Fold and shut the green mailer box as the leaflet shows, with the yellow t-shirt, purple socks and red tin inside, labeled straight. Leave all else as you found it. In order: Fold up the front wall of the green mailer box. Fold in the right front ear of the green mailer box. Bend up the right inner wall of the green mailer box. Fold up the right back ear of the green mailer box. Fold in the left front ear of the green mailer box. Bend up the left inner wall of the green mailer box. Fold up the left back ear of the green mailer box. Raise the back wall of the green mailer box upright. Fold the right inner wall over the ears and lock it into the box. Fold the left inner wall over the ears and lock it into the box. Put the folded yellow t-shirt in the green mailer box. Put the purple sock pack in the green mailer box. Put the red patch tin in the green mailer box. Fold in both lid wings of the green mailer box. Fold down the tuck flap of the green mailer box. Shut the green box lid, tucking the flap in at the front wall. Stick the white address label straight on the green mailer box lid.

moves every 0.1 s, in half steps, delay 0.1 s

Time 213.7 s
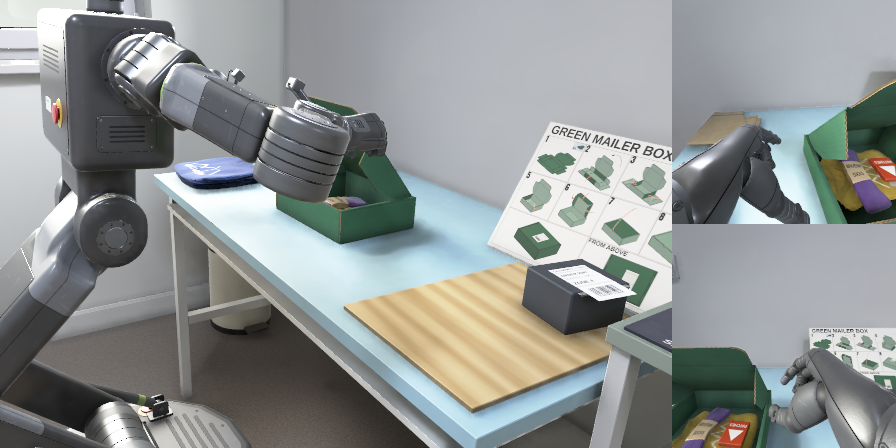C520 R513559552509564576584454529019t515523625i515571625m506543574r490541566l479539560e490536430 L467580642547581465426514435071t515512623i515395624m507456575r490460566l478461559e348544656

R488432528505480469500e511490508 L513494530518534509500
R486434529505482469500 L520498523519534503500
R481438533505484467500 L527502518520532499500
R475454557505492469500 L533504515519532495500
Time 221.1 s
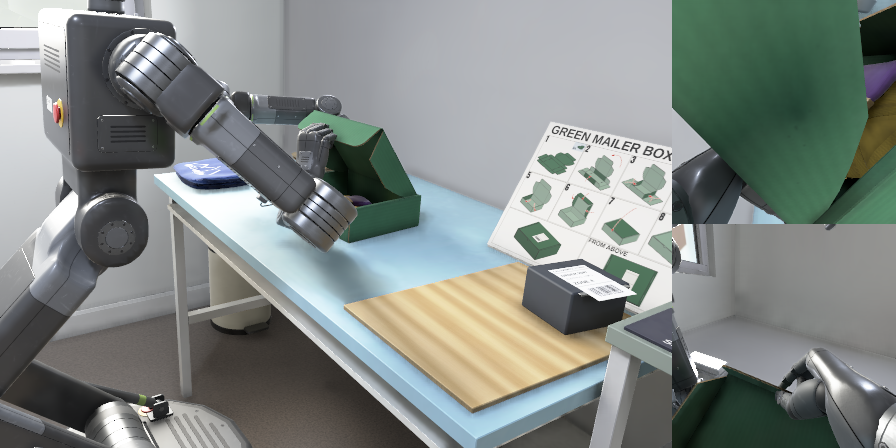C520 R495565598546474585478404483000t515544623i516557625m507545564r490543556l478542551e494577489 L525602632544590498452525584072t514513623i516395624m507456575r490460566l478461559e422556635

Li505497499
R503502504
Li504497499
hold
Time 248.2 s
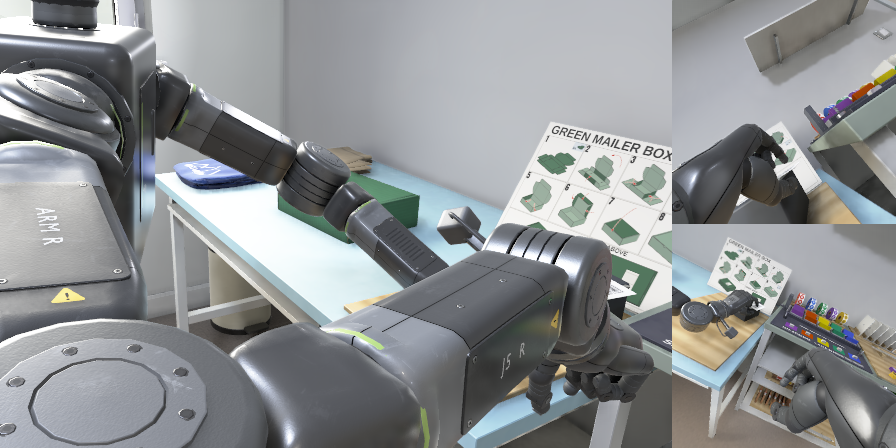C520 R553578374499596528585486551014t515526624i515567625m507544574r490540566l479539559e481532290 L600595462585547524455588487011t515472625i515435625m506456574r490460566l479461560e491562491

hold
hold
hold
Lt500493500i500503501
hold
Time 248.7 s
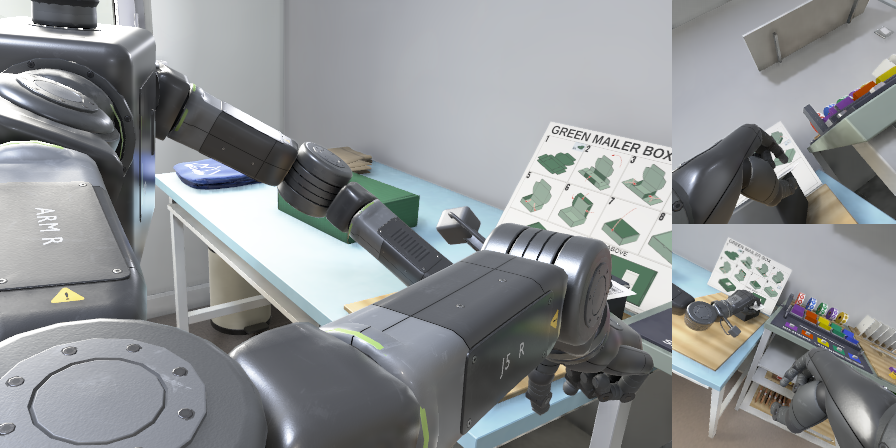C520 R553578374499596528585486551014t515526624i515567625m507544574r490540566l479539559e481532290 L602595462585547524455588486010t515471625i515435625m506456574r490460566l479461560e491562490

R498498500 Lt500493500i500505500
Lt500494500i501507500
Lt500494500i501507500
Lt500494500i501506500
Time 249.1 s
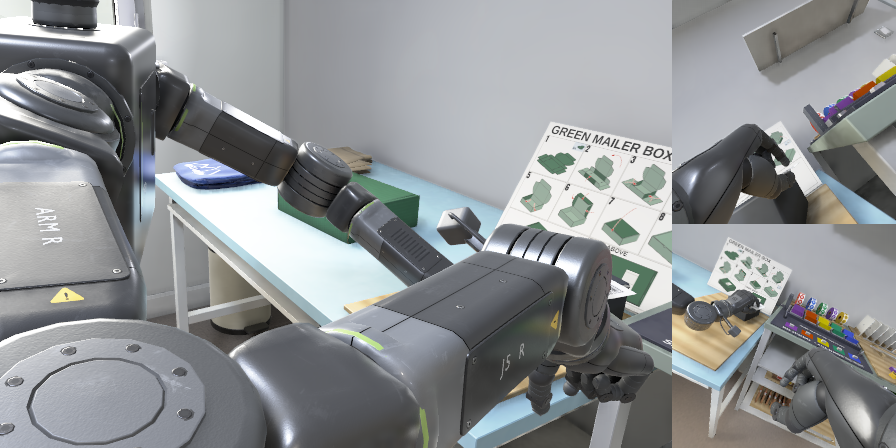C520 R553578374499596528585486551014t515526624i515567625m507544574r490540566l479539559e481532290 L602595462585547524455588487000t515462625i516442626m506457574r490460566l479461560e491562490

Lt500495499i501507499
Lt501496499i501504499l500500499
Lt501492497i501508497m500500498r500500499l500500498
Lt501488496i502511496m500500497r500500497l500500497
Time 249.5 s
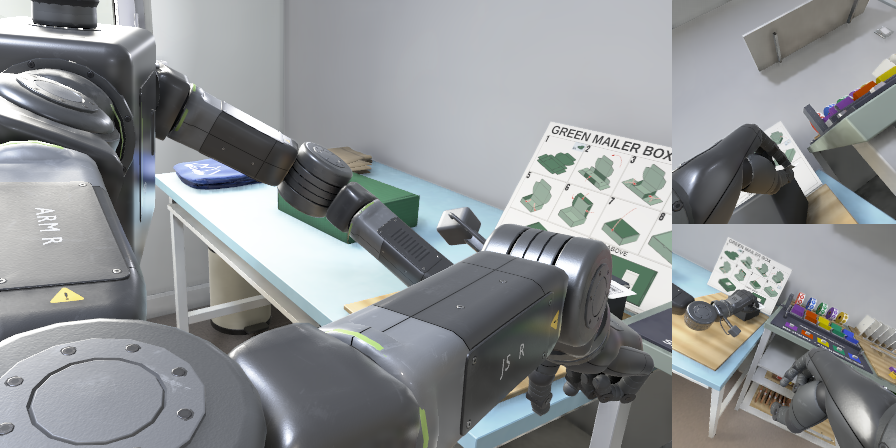C520 R553578374499596528585486551014t515526624i515567625m507544574r490540566l479539559e481532290 L602595462585547524455588487000t515459625i516445626m506457574r490460566l479461560e491562490

L498494500i502512495m500500497
L498486500t501489496m500500497r500500497l501499497
L496472501m500500497r500500497
L494456499m500500497l501499498
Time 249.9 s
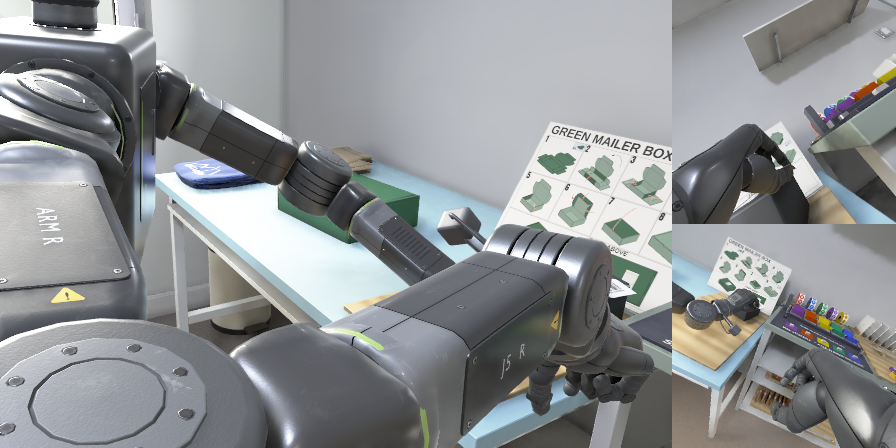C520 R554579374499596528585486551014t515526624i515567625m507544574r490540566l479539559e481532290 L602593462585547524455588487000t515457624i517446625m506456570r490460562l479460556e492561492

L489436496m500500497r500500497l500500498
L484414499m500500497l500500498e505462542
L470408501500504500500m500500497r500499497l500500498e499456559
L450418504500514500500e484460579
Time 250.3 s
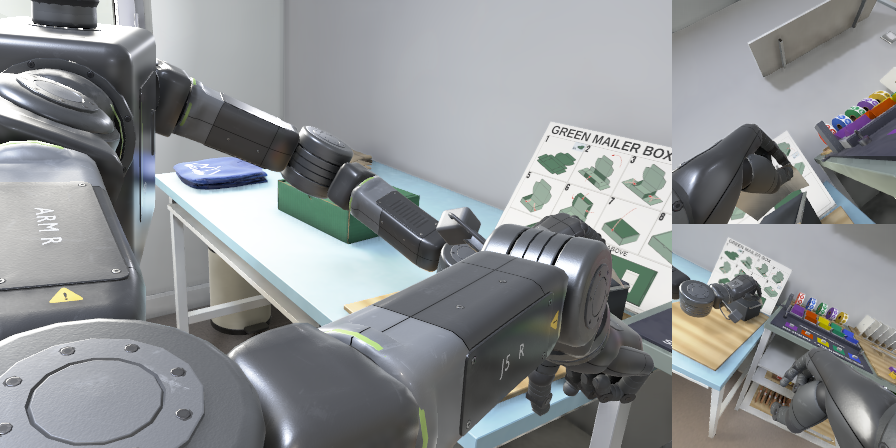C520 R553578374499596528585486551014t515526624i515567625m507544574r490540566l479539559e481532290 L598576461585547523455588487000t515457624i517446625m507456566r490460559l479459553e492554501

L441448513500526500500m500500497r500499498l500499498e468470590
L445478521500534498500e455476588
L447498525500538498500
L450506526500538500500m500499499r499499499
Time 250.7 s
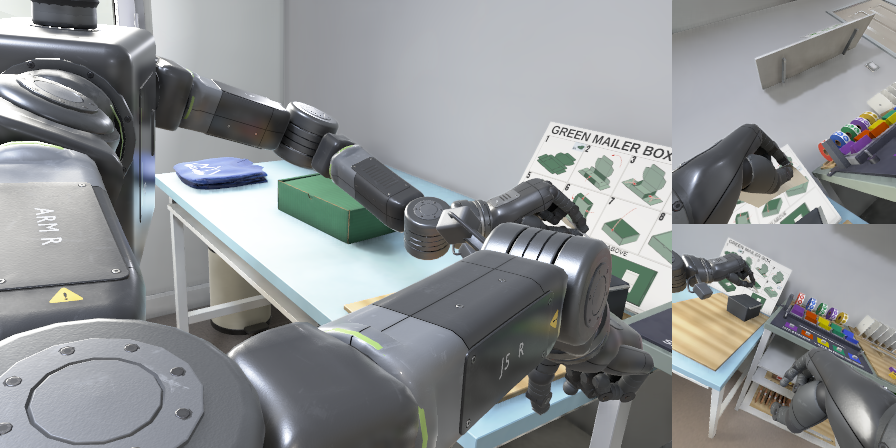C520 R553578374499596528585486551014t515526624i515567625m507544574r490540566l479539559e481532290 L587570464588547504453588498000t515457624i517446625m507456563r490459557l478458551e483548520

L450506526500538500500
L451506524500538500500
L449506524500538500500
L449506524498538500500
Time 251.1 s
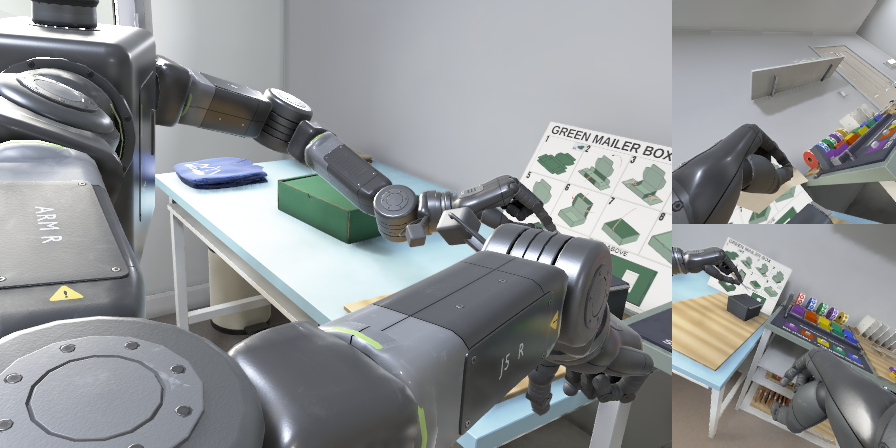C520 R553578374499596528585486551014t515526624i515567625m507544574r490540566l479539559e481532290 L576572468586547480454588511000t515457624i517446625m507455563r490458556l478458551e471546533

L452504526498540500500
L453504526500538500500e459480535
L452506526500538500500e466472530
L451504524500538500500
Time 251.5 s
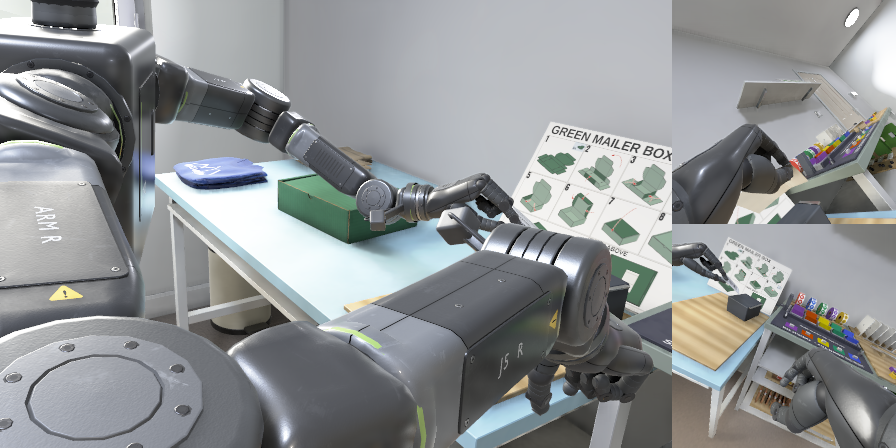C520 R553579374499596528585486551014t515526624i515567625m507544574r490540566l479539559e481532290 L566573472577547457459588523000t515457624i517446625m507455563r490458556l478458551e462542541

L453504522500538500500
L453504522498540500500
L453504522498540500500
L453504522500540500500
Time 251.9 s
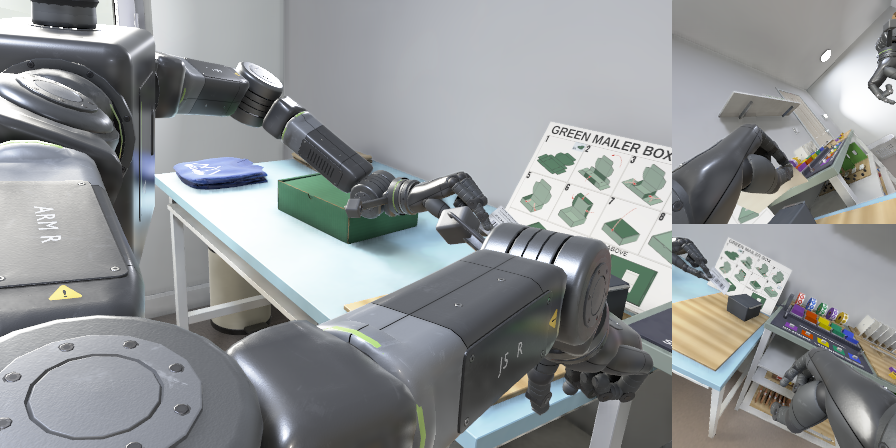C520 R553578374499596528585486551014t515526624i515567625m507544574r490540566l479539559e481532290 L556574476563547438467588533000t515457624i517446625m507455563r490458556l478458551e459535544

L455506519500538500500
L455506519500538500500
L455504519500540500500
L455504519500540500500
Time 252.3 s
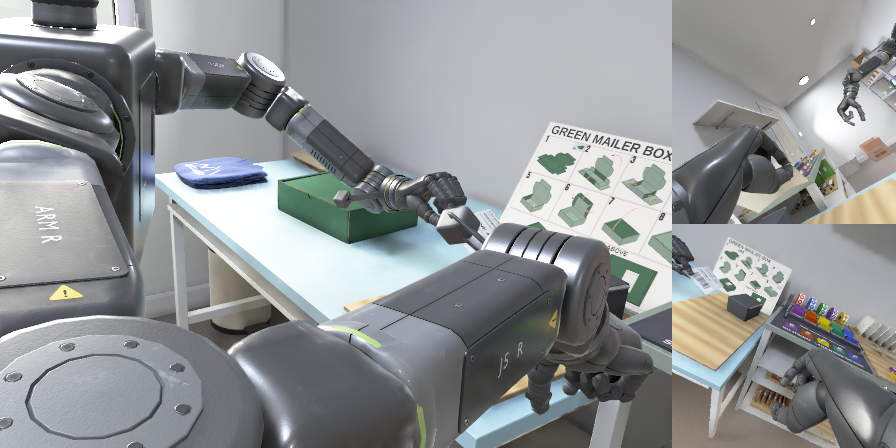C520 R553578374499596528585486551014t515526624i515567625m507544574r490540566l479539559e481532290 L545576480543547423477588541000t515457624i517446625m507455563r490458556l478458551e461532543

L464502516500530502500e519492491
L481500507500516502500
L494498501
hold
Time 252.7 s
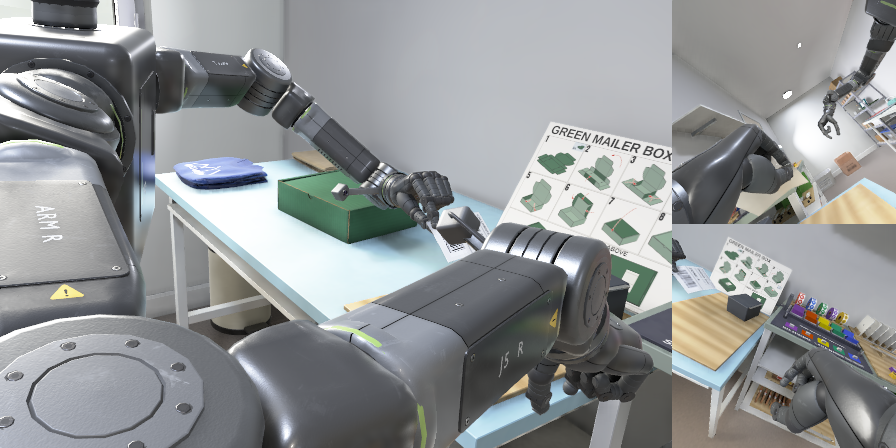C520 R553578374499596528585486551014t515526624i515567625m507544574r490540566l479539559e481532290 L540577482532547418483588544000t515457624i517446625m507455563r490458556l478458551e463531542

hold
hold
hold
L500496498
hold
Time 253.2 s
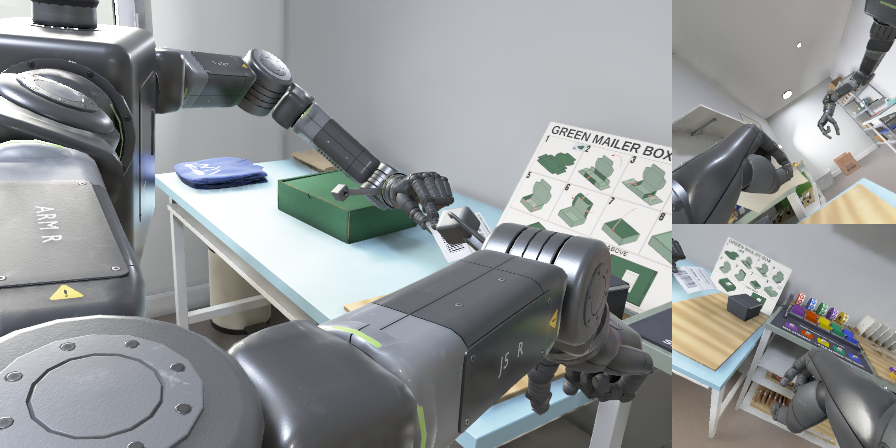C520 R553578374499596528585486551014t515526624i515567625m507544574r490540566l479539559e481532290 L540577482532547418482588544000t515457624i517446625m507455563r490458556l478458551e463531542

hold
hold
B500502500
B500508502
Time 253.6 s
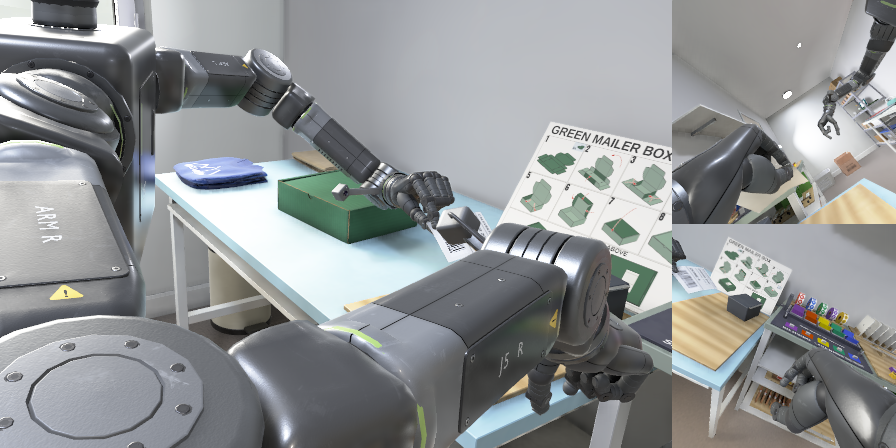C520 R553578374499596528585486551014t515526624i515567625m507544574r490540566l479539559e481532290 L540577482532547418482588544000t515457624i517446625m507455563r490458556l478458551e463531542

B500518505
B499528507
B499536509
B499544511
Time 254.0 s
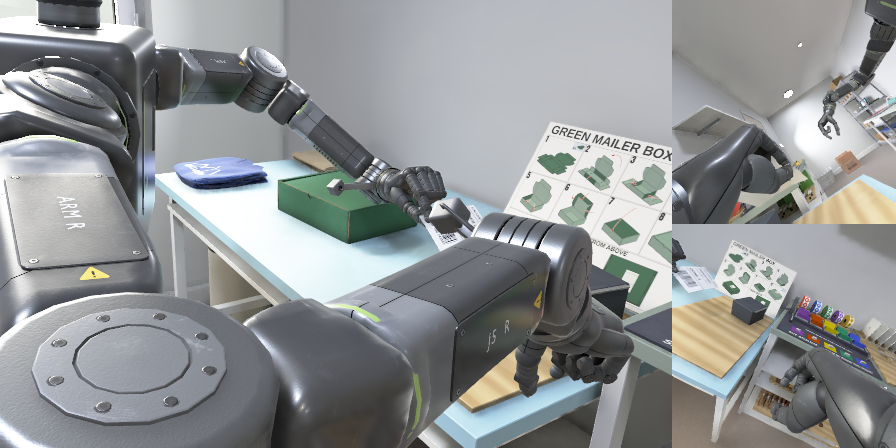C520 R552578387498596528584486552014t515526624i515567625m507544574r490540566l479539559e481532301 L537577494533547418482588544000t515457624i517446625m507455563r490458556l478458551e459531553

B499552513
B498557514
B498561515
B498564516
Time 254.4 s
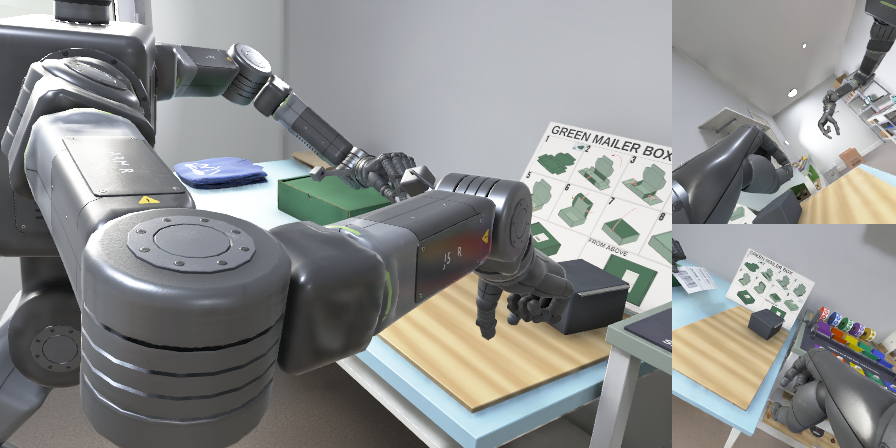C520 R547578415497596528582486556014t515526624i515567625m507544574r490540566l479539559e480532327 L528577522537547420480588543000t515457624i517446625m507455563r490458556l478458551e447531577

B498568517
B498569517
B498568517
B498566516
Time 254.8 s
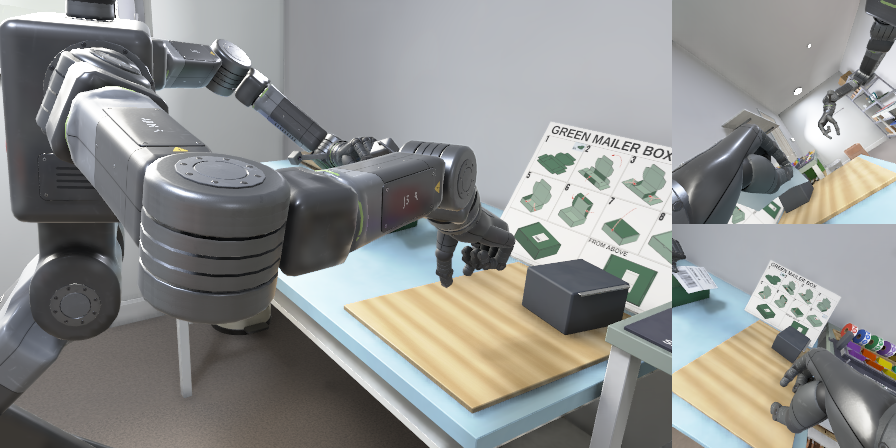C520 R541578450496596528579486560014t515526624i515567625m507544574r490540566l479539559e478532358 L516577556541547422478588542000t515457624i517446625m507455563r490458556l478458551e433531606

L498498498 B498563516
B498557514
B498552513
B499545511
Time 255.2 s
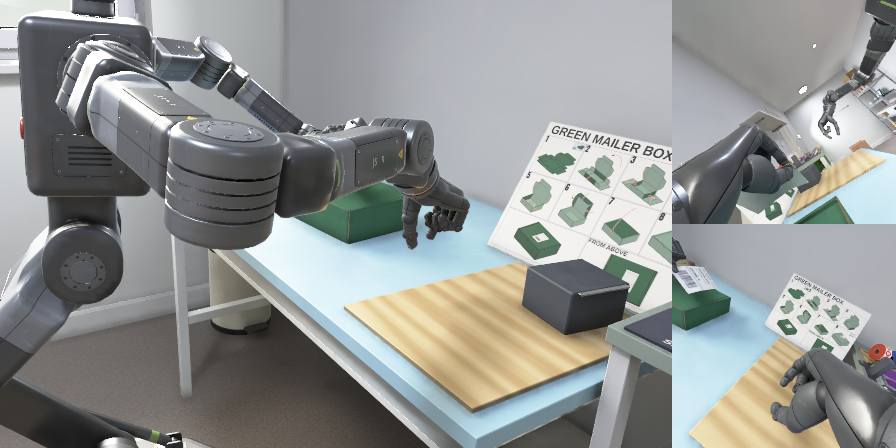C520 R533578480495596527576486563014t515526624i515567625m507544574r490540566l479539559e474532385 L504577584544547424476588541000t515457624i517446625m507455563r490458556l478458551e418531631

B499537510
B499529508
B500521505
B500511502
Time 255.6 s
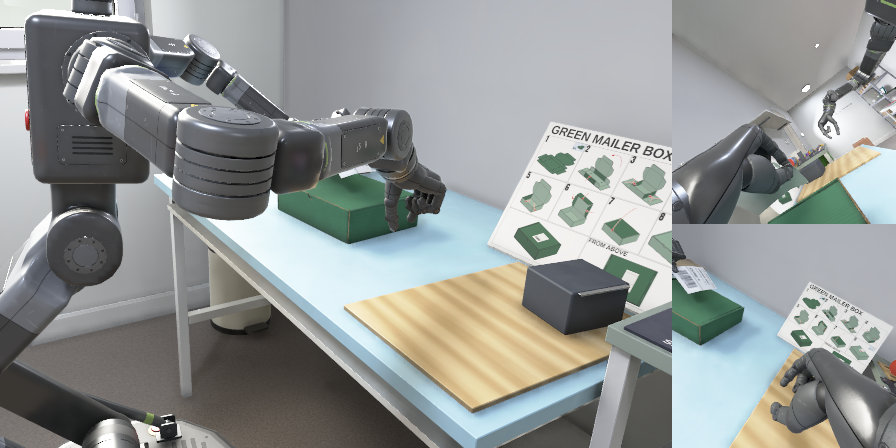C520 R529578494494596527575486565014t515526624i515567625m507544574r490540566l479539559e472532396 L497577598546547425475588540000t515457624i517446625m507455563r490458556l478458551e412531642

hold
hold
hold
hold
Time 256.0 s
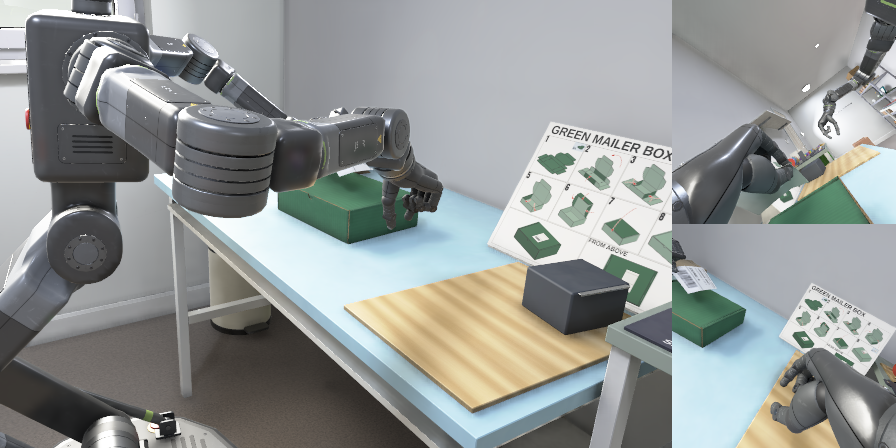C520 R529579495494596527575486565014t515526624i515567625m507544574r490540566l479539559e472532399 L497577599546547425475588540000t515457624i517446625m507455563r490458556l478458551e410531645

hold
R497496543498500500500
R497498583498502502500 Lt503491497r500499499
R498498604496502503500
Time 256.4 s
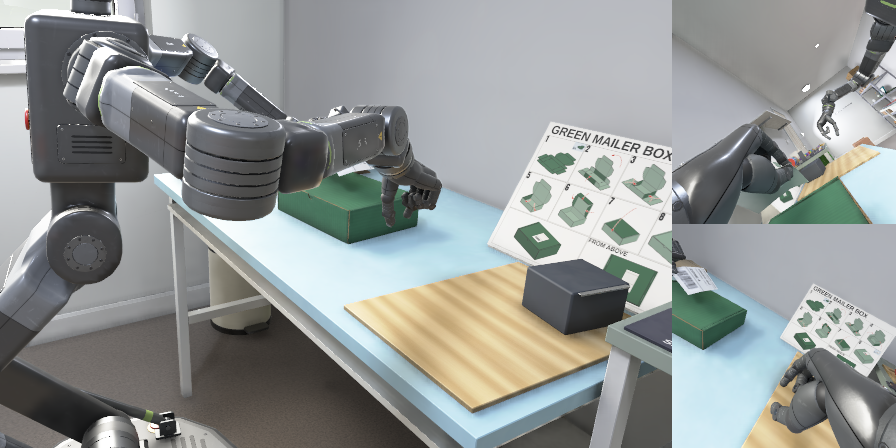C520 R528578504493596527575487565014t515526624i515567625m507544574r490540566l479539559e478535405 L496577599546547425475588540000t515457624i517446625m507455563r490458556l478458551e410531645

R500498603496502503500 L500498500
R498496602498502502500
R496496600498502502500e556516586
R496496600496502503500
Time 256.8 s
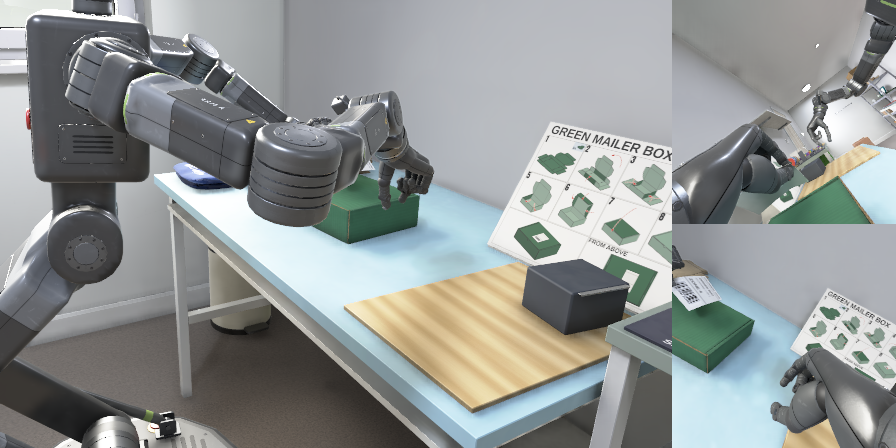C520 R528578526491596525576491564014t515526624i515567625m507544574r490540566l479539559e491540422 L497577599546547425475588540000t515457624i517446625m507455563r490457556l478458551e410531645

R498496600 L500498498498500500500
R498498600498502502500 L510504488493494509500
R497498598498502502500 L521508476486488516500
R498496600498502502500 L526510470483486519500
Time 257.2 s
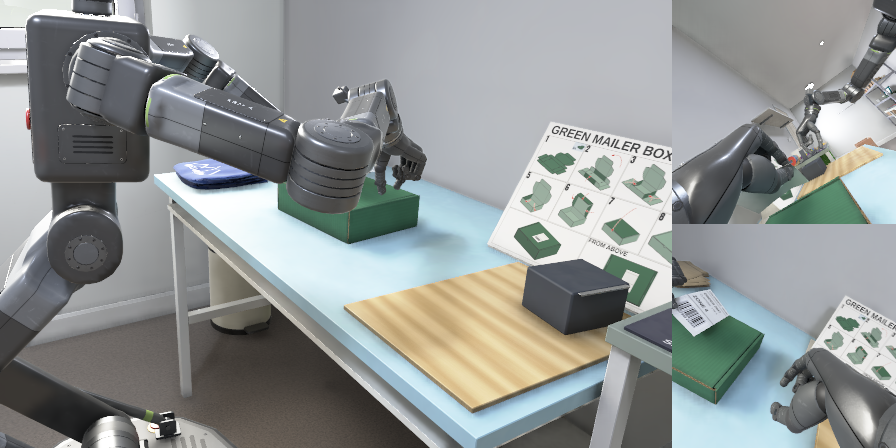C520 R528578547489597523577494564014t515526624i515567625m507544574r490540566l479539559e499543443 L499578597546546424468588534000t515457624i517446625m507455563r490457556l478458551e411532644

R498496600498502502500e521496604 L524510472483486519500
R498498600496502503500e515492605 L515514481490490514500
R498496600e507492606 L505514493497496505500
R496498600498502502500e501494605 L498516498
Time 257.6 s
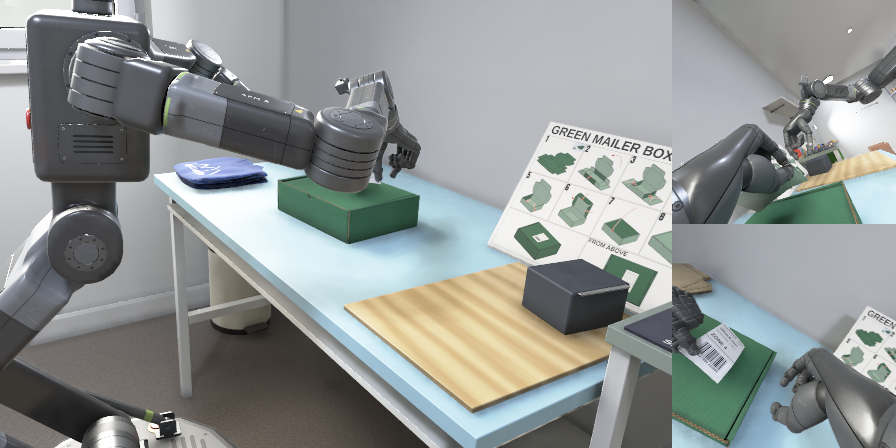C520 R527578569487597520578497563014t515526624i515567625m507544574r490540566l479539559e502542465 L503581593547544424458587525000t515457624i517446625m507455563r490457556l478458551e412535643

R497496598498502502500e492490605 L496516499
R497498598498502502500e485488608 L488526504
R495498594498502502500 L480532511
R476520577 L478540516t501490496
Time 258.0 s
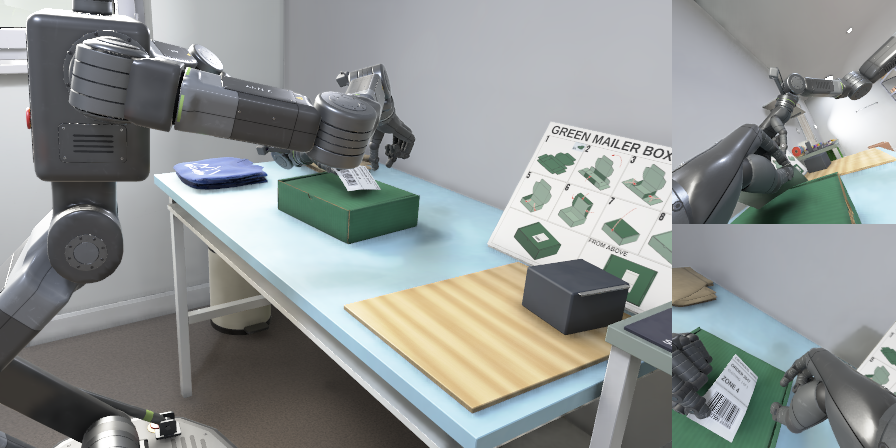C520 R527578590485597519579500562014t515526624i515567625m507544574r490540566l479539559e499539488 L500587595547544424458587525000t515457624i517446625m507455563r490457556l478458551e413538642

R458542555 L484536515
R448556545 L491522506
R451552538
R467544523
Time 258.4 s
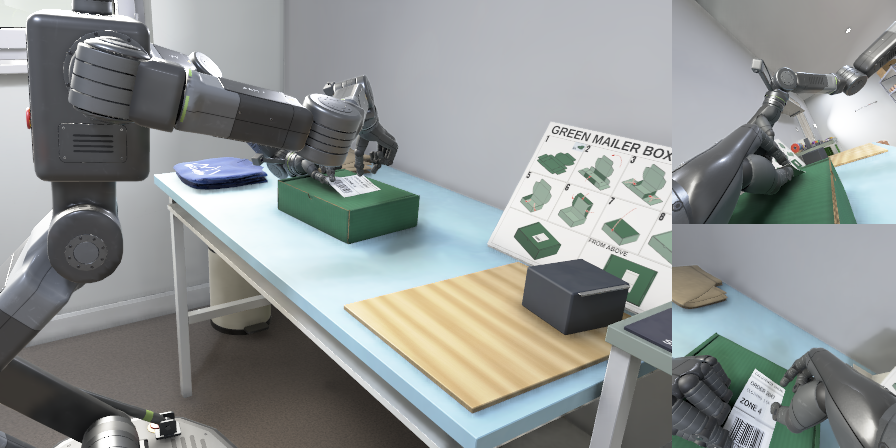C520 R517589601485597518579501562014t515526624i515567625m507544574r490540566l479539559e494545498 L498592597547544424458587525000t515457624i517446625m507455563r490457556l478458551e412541642

R487532508
R500526498 L500498498
R499524496e498506502 L500498498
R499522496e500500502
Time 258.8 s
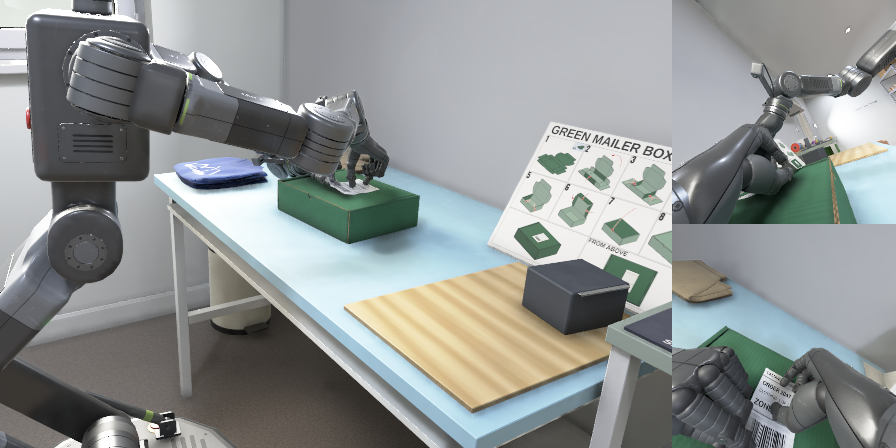C520 R516595603485597519579500562014t515526624i515567625m507544574r490540566l479539559e492547499 L498592597547545424458587525000t515458624i517447625m507455563r490457556l478458551e413541642

R499524496t500500501e498500502
R499524494t500502500i500498500
Rt500507499i501494499m500500497r500500498l500501498
Rt500510498i501491498r500500497l500500497
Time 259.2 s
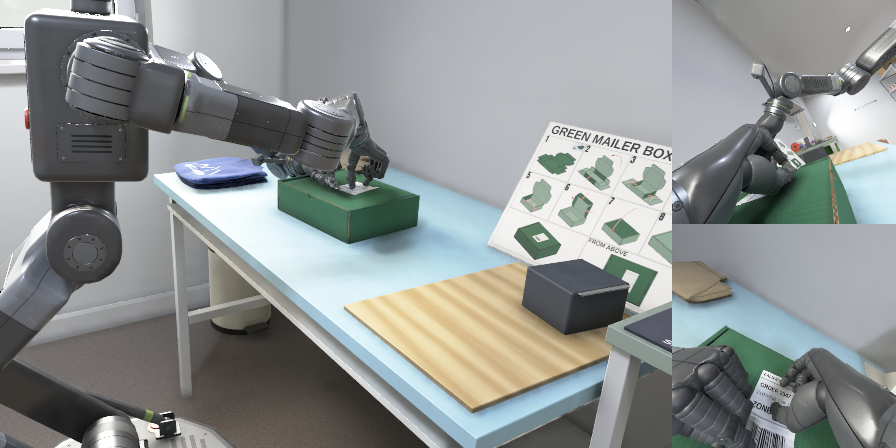C520 R516595603485597520579499562014t515526624i515566625m507544574r490540565l479539559e493546499 L498593597547545424458587525000t515458624i517447625m507455563r490457556l478458551e413541642

Rt500509498m500500497
Ri500497499m500500497r500500497l501500498 L500498500500500500500
R502522498t500507499m500500497r500500497l501501498
Rm500500497l501501498
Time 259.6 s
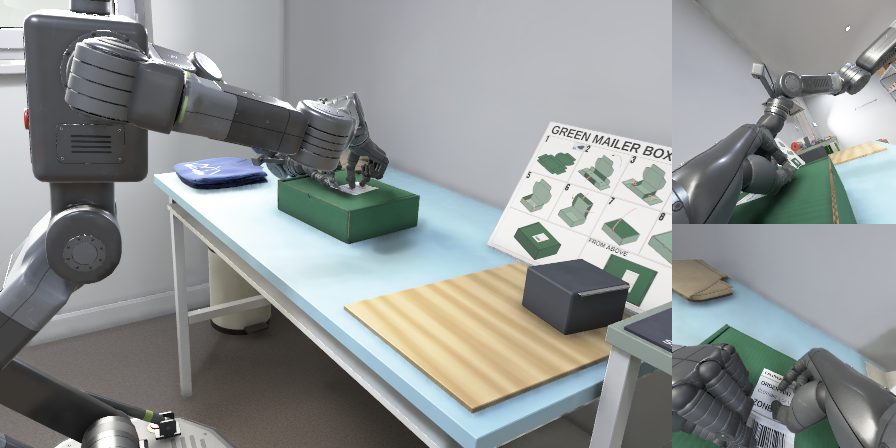C520 R515595602484597519579501562007t516529623i516558623m507544569r490540561l479540556e493546499 L498593597547545424457587526000t515458624i517447625m507455563r490457556l478458551e413541642

Rm500500497r500500497l500500498
Rt499498501i499509502m500500503r500500502l500500502 Lt502490497i501509497
Rt499497501m500500503l500499503 L500496498t501496499i501504499
Rt499497502 L499494496t500501500i500499500
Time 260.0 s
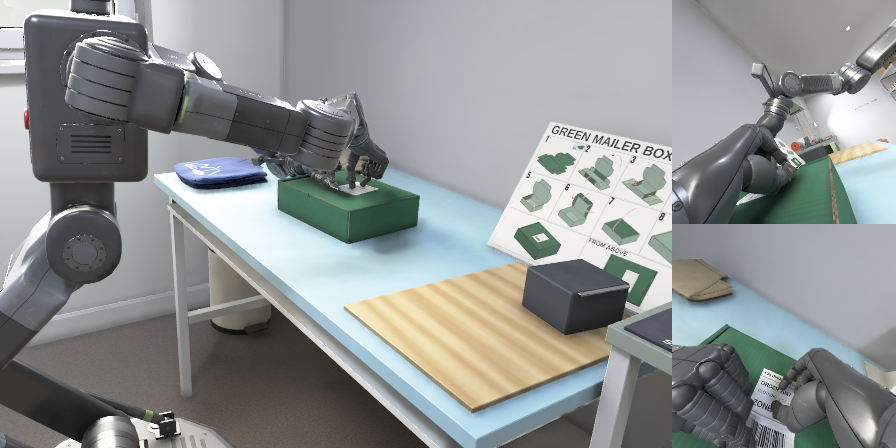C520 R516595603485597519579501562010t516528623i516562624m507544570r491540562l479539556e493546500 L498593597547545424457587525000t515458624i516447625m507455563r490457556l478458551e413541642

Ri499506502m499500502r500500502l500500502 Lt500501500
Ri499507502r500500502l500500502 Lt501501500i500498500
Rt499498501m500500502 Lt501501500i499497500
R502500498500500500500t499497501i499507501m500500502r499500502l500500502 Lt501504499i499495500m500500501r500500501
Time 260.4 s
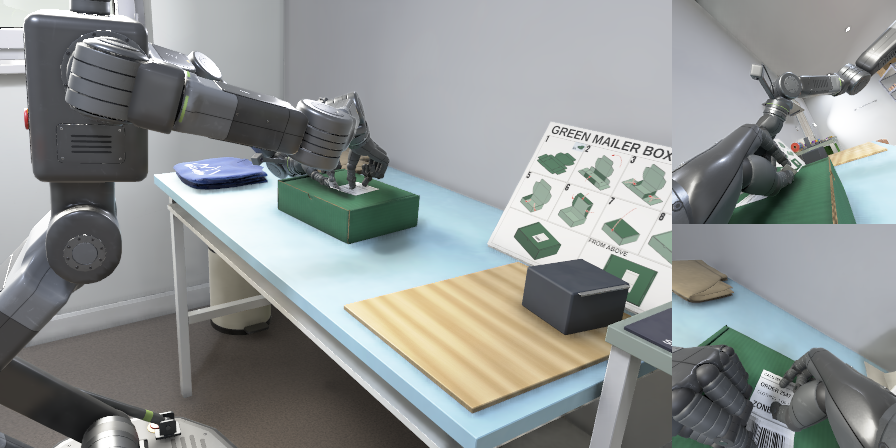C520 R516595603485597519579500562012t515527625i516565625m506543572r491540564l479539559e493546500 L498592597547545424458587525000t514462625i516445625m507455563r490457556l478458551e413541642

Rm500500502l500500501 Lt502512499i499489500m500500502r500503503l500502504
R502500500i499507501 Lt502518498i499486500m500501507r500502506l500501503
Rt500501499i499505501 Lt501518499i499490500m500501504r500501504l500502506
Lt500514499m500501507r500500502l501501504
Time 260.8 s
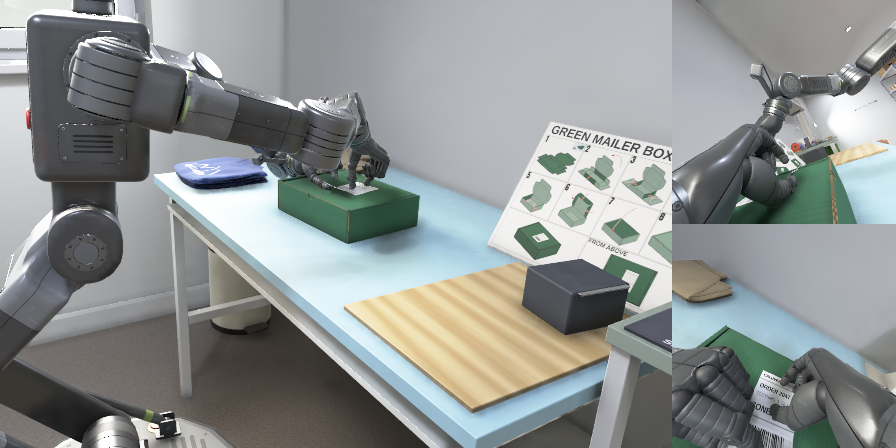C520 R516595603485597519578500562016t515525625i515569626m506543574r490540566l479539560e493546500 L499592597547545424458587525014t516473623i515432625m507456568r490460561l478460555e413541642

R499502496 Lt500512500m500500505r500499504l501501504
R499514492t500501500i499502501 L496506499t500511501m499500505
R500526488i499502500 L497506496
R500528486i499502500 L497504494507500507500t500511502r500500502l500500501
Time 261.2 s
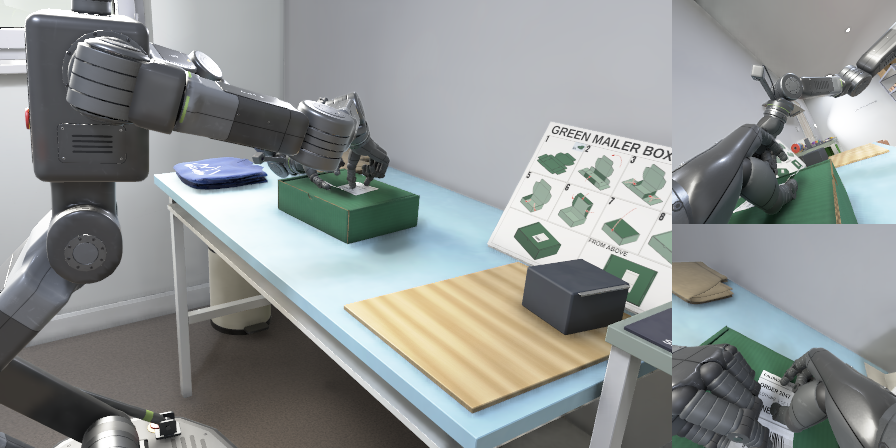C520 R516595603486597521578498562015t515526625i515569626m506543574r490540566l479539560e493546499 L499591597547545424458587525018t515476622i515430625m506457573r490459564l479461559e413541642

R500528488496502503500i499501500 L499502494517500516500m500500501
Rt500499500i499499500 L501500496526500520500r500501501
L503500495530500524500t501508502e486458512
Ri499498500 L503498495530500524500t501507502e485460510
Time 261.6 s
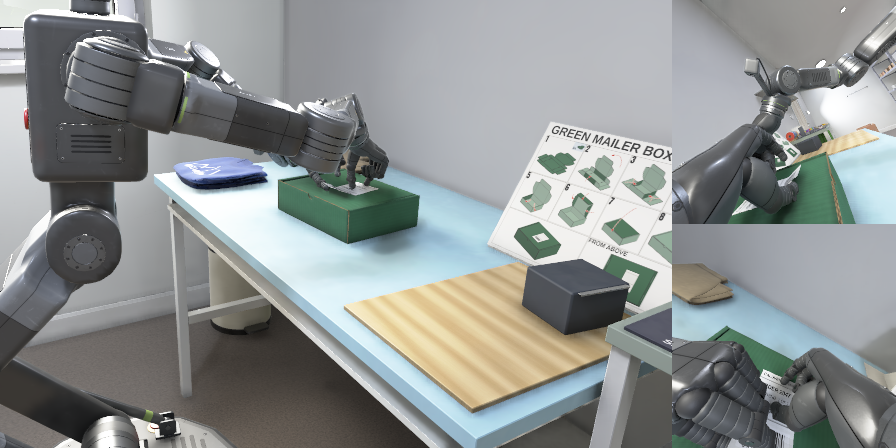C520 R516595603486597521578498562015t515527624i515570626m506543574r490540566l479539560e493546498 L499591596540562432448576538021t515479624i515430625m506457574r490460566l478461560e411533644

Ri499498500 L503498495530500524500t501506501e491460508
Ri499497500 L503498495532500525500t501505501e499456504
L504496497532500523500t500504501e504454501
Ri499496500 L503496504528500522500t500503501e506456499
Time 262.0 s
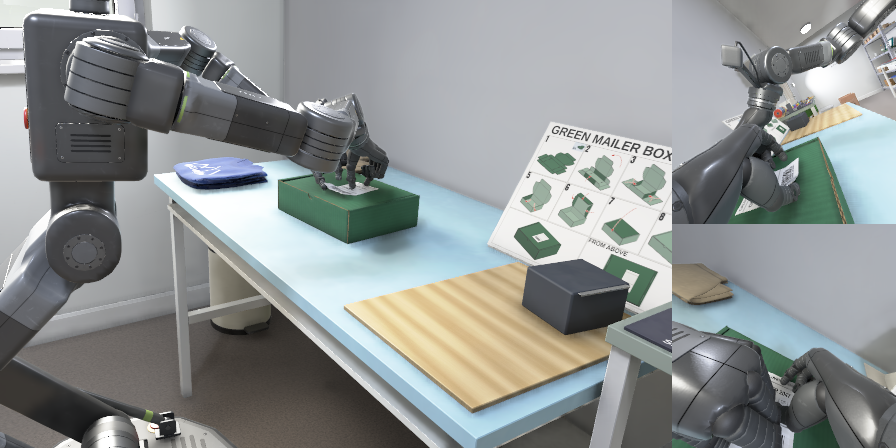C520 R516595603486597521578498562015t515526624i515570626m506543574r490540566l479539560e493546498 L499591596528581448436556553023t516482625i515430625m506457574r490460566l478461560e410524645

Rt500499501 L497498509523500519500t499500500
Ri499495500 L490496516521500515500t499499500e500462498
L485490521516500512500t499495499e490470502
Rt500499500i499495499 L476474530514500510500t500495499e469476509
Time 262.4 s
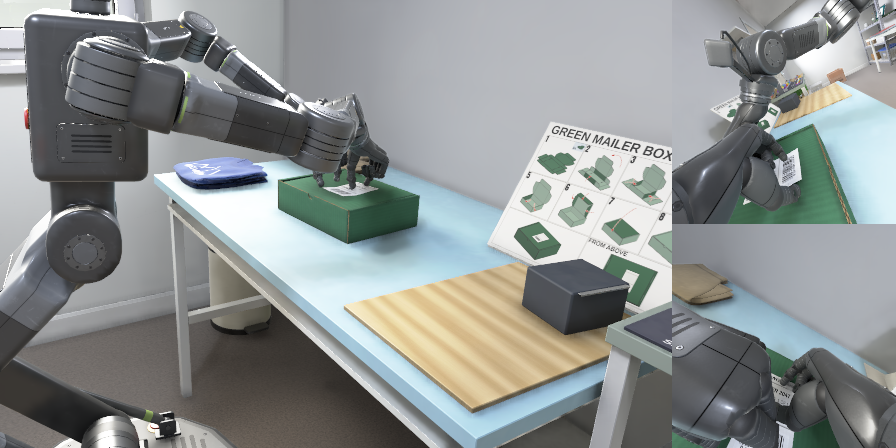C520 R516595603486597521578498562015t515526625i515569626m506543574r490540566l479539560e493546498 L497591600518590461431540560022t515481625i515430625m506457574r490460566l478461560e410516645

L471460537509500509500e459474511
L480464527t500498500e471480507
Ri499495499 Le488496504
Ri499495499
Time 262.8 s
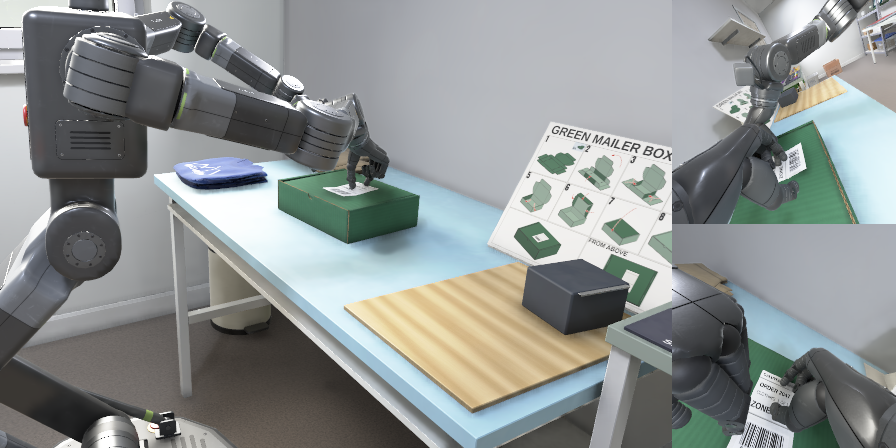C520 R516595603486597521578498562015t515526624i515568626m506543574r490540566l479539560e493546498 L492585605515593465429535562018t515477625i515430625m506457574r490460566l478461560e404512646

R500528488
Ri499494499 L500492502
L478482528e465502508
R498524490t498500500 L453464560e426508516
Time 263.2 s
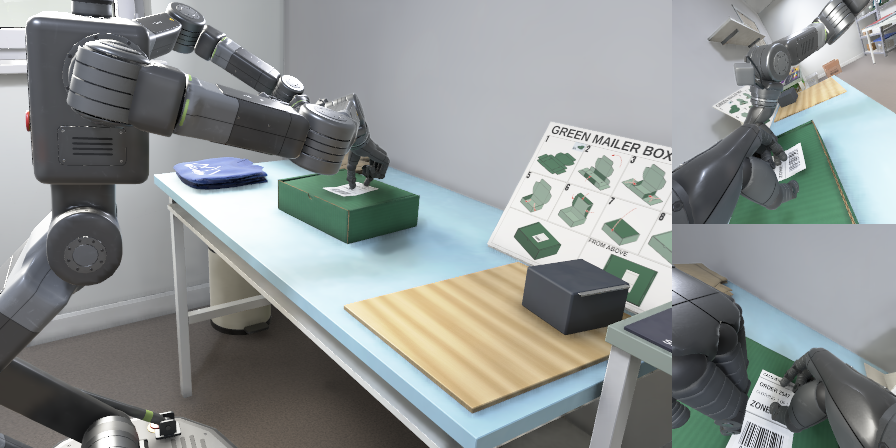C520 R516595603486597521578498562014t516526624i515567625m506543574r490540566l479539560e493547498 L491584607515593465429535562018t515477625i515430625m506457574r490460566l478461560e401513647

R498506490 L440452579e409518517
R496486488 L438454579e415524512
R482480479i500496499 L439452577e424516506
R467480469i499501500 L439452573
